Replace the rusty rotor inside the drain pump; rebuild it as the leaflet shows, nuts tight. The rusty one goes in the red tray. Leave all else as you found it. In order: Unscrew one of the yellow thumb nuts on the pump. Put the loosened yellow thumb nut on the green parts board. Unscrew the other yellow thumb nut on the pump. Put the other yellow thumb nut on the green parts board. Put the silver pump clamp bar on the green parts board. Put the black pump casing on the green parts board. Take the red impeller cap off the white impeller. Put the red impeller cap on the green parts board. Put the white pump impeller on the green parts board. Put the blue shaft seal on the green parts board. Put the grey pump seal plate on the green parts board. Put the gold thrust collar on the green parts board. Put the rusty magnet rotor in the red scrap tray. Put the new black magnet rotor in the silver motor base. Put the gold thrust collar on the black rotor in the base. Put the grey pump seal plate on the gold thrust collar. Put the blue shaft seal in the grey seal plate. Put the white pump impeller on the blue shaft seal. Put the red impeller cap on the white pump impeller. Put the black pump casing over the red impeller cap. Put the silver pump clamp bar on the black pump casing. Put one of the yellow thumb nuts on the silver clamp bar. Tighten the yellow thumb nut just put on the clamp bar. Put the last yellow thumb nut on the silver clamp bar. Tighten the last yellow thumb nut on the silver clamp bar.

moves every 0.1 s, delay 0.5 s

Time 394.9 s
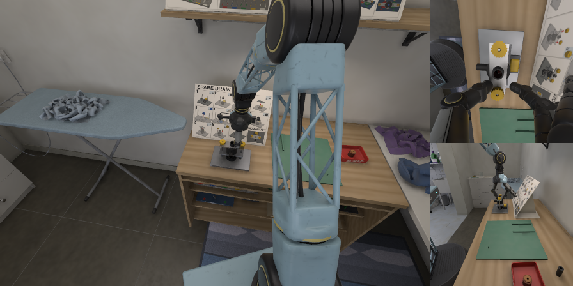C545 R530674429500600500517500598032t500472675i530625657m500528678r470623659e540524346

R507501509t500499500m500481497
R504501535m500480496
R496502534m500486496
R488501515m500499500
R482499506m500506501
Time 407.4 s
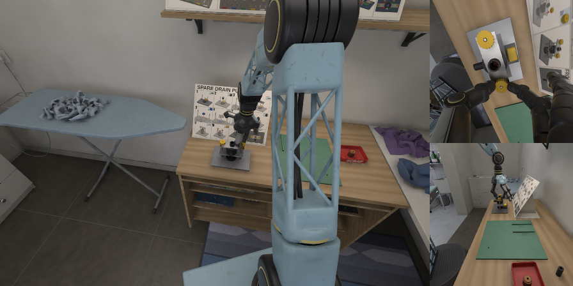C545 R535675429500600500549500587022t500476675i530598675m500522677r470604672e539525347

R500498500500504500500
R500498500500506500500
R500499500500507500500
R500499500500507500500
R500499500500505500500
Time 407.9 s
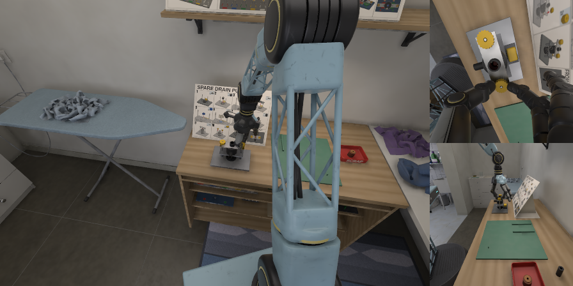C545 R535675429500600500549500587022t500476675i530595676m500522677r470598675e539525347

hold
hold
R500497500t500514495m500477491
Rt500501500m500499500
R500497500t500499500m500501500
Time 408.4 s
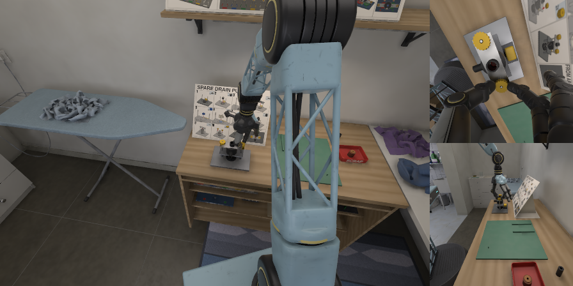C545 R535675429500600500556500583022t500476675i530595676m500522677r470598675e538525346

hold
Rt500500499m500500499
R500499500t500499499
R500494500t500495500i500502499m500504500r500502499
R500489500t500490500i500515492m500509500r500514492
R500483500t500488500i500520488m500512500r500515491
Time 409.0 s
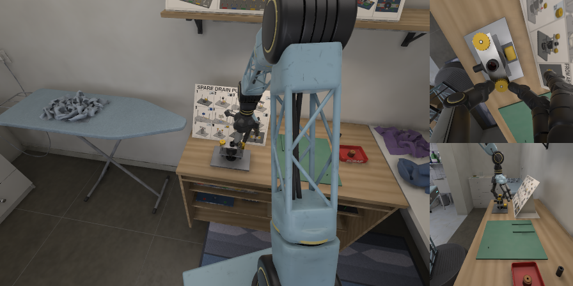C545 R535674429500600500557500582027t500474676i530595676m500524678r470598675e538524346

R500480499500499500500t500488500i500520487m500512500r500513492
R501479497500495500500t500488500i500516489m500512500r500506495
R501479494500490500500t500488500i500511492m500511500r500511491
R501477492500486500500t500487500i500506495m500512500r500511491
R501474490499484500500t500491500i500503498
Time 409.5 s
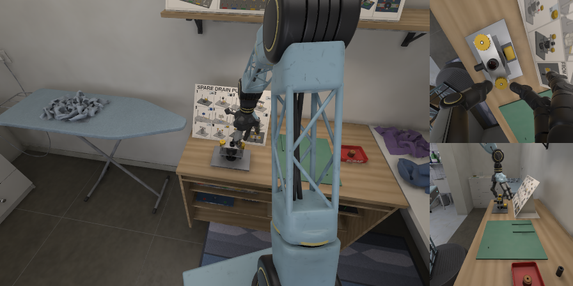C545 R535671429500600500558500582038t500468675i530603673m500530678r470606671e537523345

R501472488499483500500
R501473488500483500500
R501474489500484500500r500501499
R500476490499485500500i500501499
R500482492499488500500
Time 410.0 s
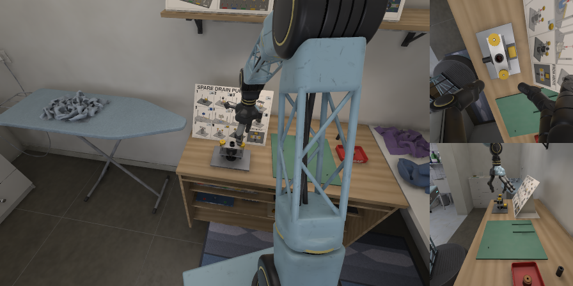C545 R535659426500600500544500590073t500451675i530623659m500547678r470622659e539518337

R501488493499491500500
hold
hold
R500500500500500500500
hold
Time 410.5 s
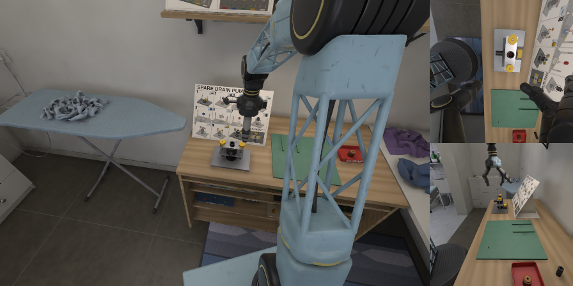C545 R536645420500600500515500599079t500448675i530624657m500550678r470624658e542512325

hold
hold
hold
hold
hold
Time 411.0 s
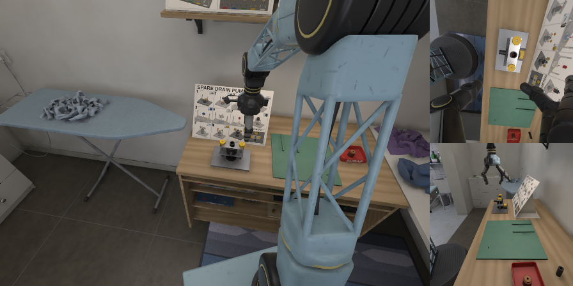C545 R536643419500600500509500600079t500448675i530625657m500550678r470623658e543511322

hold
hold
hold
hold
hold
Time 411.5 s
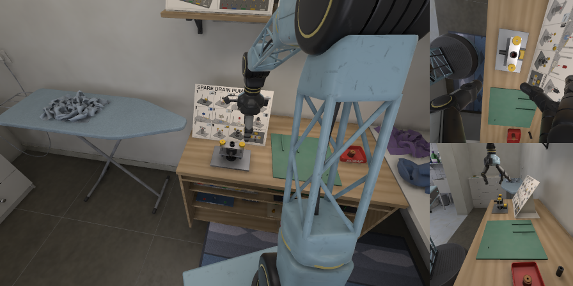C545 R536643419500600500509500600079t500448675i530625657m500550678r470623658e543511322

hold
hold
hold
hold
hold
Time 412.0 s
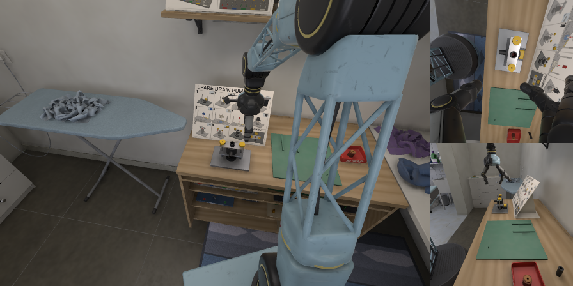C545 R536643419500600500509500600079t500448675i530625657m500550678r470623658e543511322

done
